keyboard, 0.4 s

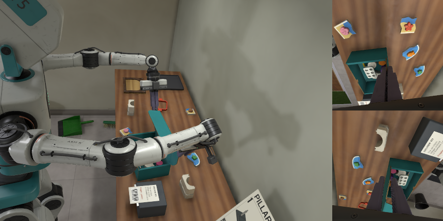R 164 740 735, -17 88 44, -94 0 -35, 17. L 45 785 1050, 16 88 -44, 93 1 36, 2. Base. Camera 955, 8 59 81, 99 -13 0

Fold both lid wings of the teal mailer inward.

R> a6 f11 w5 e1 j1 L> z2
